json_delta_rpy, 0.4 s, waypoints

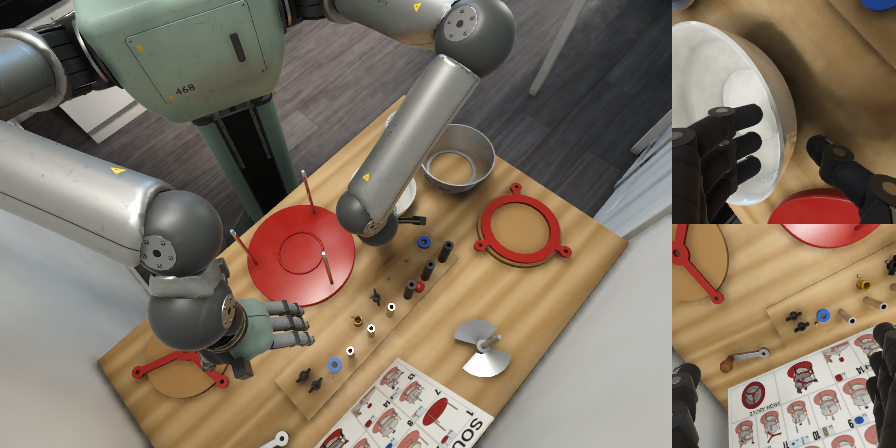R 604 -78 284, 0 1 -100, 0 100 1, 126, tips 0 -75 145, 23 74 147, 0 74 147, -23 74 147. L 384 230 53, -43 25 -87, 75 -43 -50, 34, tips 0 27 145, 23 -25 146, 0 -25 146, -23 -25 146. Base. Camera 745 38 873, -42 10 -90, 37 92 -7

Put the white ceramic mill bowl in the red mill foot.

{"right": {"position": {"x": -0.1, "y": -0.2, "z": 0.1}, "rotation": {"roll": -0.4, "pitch": 0.0, "yaw": 0.0}}, "left": {"position": {"x": -0.2, "y": -0.1, "z": 0.4}, "rotation": {"roll": -0.2, "pitch": 0.4, "yaw": 0.6}, "grip": 0.17, "thumb": {"thumb_x": 0.0, "thumb_y": -7.4, "thumb_z": 0.0}, "index": {"index_x": 0.0, "index_y": 5.9, "index_z": 0.0}, "middle": {"middle_x": 0.0, "middle_y": 5.9, "middle_z": 0.0}, "ring": {"ring_x": 0.0, "ring_y": 5.9, "ring_z": 0.0}}, "base": {"forward": -0.2, "left": -0.3, "turn_left": 0.0}}
